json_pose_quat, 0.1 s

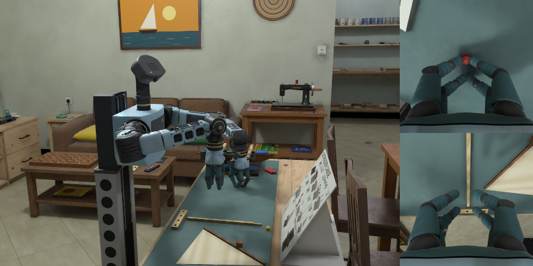R 435 -339 159, 0 1 -100, -3 -100 -1, 23, tips 19 -19 131, 19 19 131, -19 20 131, -19 -20 131. L 482 28 26, 0 0 -100, 70 -71 0, 10, tips 19 12 131, 19 -14 131, -19 -6 128, -19 6 128. Base. Camera 682 -1753 687, -20 95 -23, 98 20 -2
{"right": {"position": [0.435, -0.339, 0.159], "rotation": [0.004, -1.000, 0.013, 0.002], "gripper": 0.023, "thumb": [0.019, -0.019, 0.131], "index": [0.019, 0.019, 0.131], "middle": [-0.019, 0.020, 0.131], "ring": [-0.019, -0.020, 0.131]}, "left": {"position": [0.482, 0.028, 0.026], "rotation": [0.002, -0.925, -0.380, -0.001], "gripper": 0.010, "thumb": [0.019, 0.012, 0.131], "index": [0.019, -0.014, 0.131], "middle": [-0.019, -0.006, 0.128], "ring": [-0.019, 0.006, 0.128]}, "base": [0.000, 0.000, 0.000]}

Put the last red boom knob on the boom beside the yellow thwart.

{"right": {"index": [0.019, 0.020, 0.131], "middle": [-0.019, 0.019, 0.131]}, "left": {"position": [0.482, 0.029, 0.048], "gripper": 0.000, "thumb": [0.019, 0.003, 0.127], "index": [0.019, 0.000, 0.125], "middle": [-0.019, 0.000, 0.125], "ring": [-0.019, 0.001, 0.126]}}
